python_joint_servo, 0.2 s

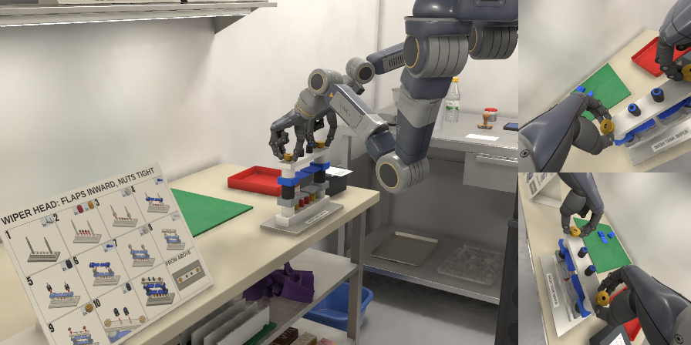R joints 49 86 -108 96 74 -36 15, 520 -144 1089, 0 -1 -100, 78 63 -1, 22, tips 15 28 124, 24 65 126, 6 65 125, -10 42 56, -22 42 51. L joints -43 27 22 96 -22 -85 15, 520 37 1090, 0 -1 -100, -100 -1 0, 22, tips 14 -27 124, 24 -64 126, 6 -64 125, -10 -42 57, -22 -42 52. Torso joints 782. Base. Camera -316 1422 1509, 54 -80 -28, -83 -56 0
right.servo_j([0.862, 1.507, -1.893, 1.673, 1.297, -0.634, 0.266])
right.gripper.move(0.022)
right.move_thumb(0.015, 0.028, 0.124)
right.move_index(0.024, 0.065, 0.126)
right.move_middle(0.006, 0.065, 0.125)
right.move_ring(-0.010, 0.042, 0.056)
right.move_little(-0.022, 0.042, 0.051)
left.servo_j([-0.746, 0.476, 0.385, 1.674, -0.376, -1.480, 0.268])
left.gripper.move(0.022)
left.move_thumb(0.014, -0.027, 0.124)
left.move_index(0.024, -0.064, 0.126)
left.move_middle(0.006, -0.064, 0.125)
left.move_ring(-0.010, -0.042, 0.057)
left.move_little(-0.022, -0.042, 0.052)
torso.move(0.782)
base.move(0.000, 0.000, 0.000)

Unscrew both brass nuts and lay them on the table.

right.servo_j([0.865, 1.464, -1.841, 1.565, 1.650, -0.680, -0.304])
right.gripper.move(0.008)
right.move_thumb(0.016, 0.042, 0.120)
right.move_index(0.023, 0.056, 0.123)
right.move_middle(0.006, 0.058, 0.123)
right.move_ring(-0.011, 0.042, 0.056)
right.move_little(-0.021, 0.041, 0.051)
left.servo_j([-0.813, 0.522, 0.386, 1.607, -0.577, -1.538, 0.539])
left.gripper.move(0.007)
left.move_thumb(0.017, -0.042, 0.120)
left.move_index(0.023, -0.057, 0.124)
left.move_middle(0.006, -0.058, 0.123)
left.move_ring(-0.010, -0.042, 0.056)
left.move_little(-0.021, -0.042, 0.051)
